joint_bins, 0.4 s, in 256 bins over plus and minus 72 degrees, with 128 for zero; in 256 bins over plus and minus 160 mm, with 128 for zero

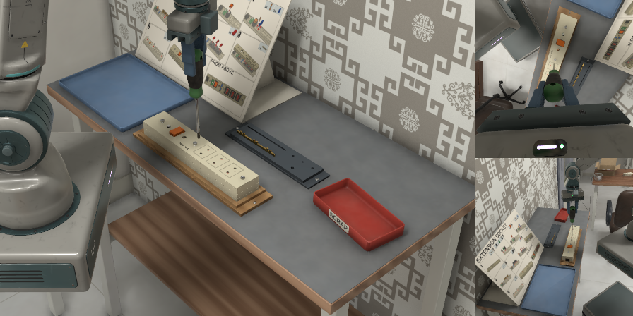R joints -6 8 40 122 -6 52 -105, 335 257 245, 0 0 -100, 43 90 0, 31. Torso joints 580. Base. Camera 434 -976 951, -1 80 -60, 100 1 -1

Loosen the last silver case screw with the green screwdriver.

124 127 117 128 130 128 201 50 128 128 128 128
